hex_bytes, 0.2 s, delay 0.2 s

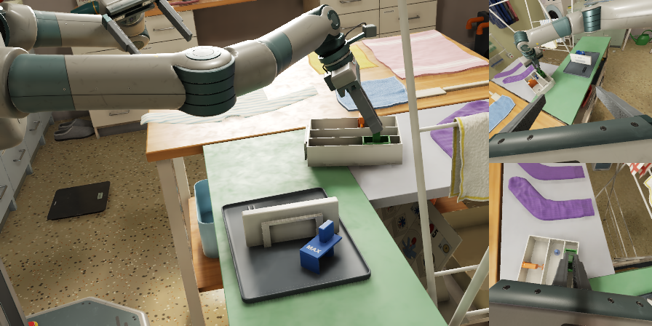R 233 535 1088, 44 90 -6, -16 1 -99, 11. L -227 337 1213, 56 62 -55, -75 10 -66, 128. Camera 627, -6 48 87, 99 11 0

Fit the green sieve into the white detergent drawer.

7E87FA835800800800FFF800800800800800800000
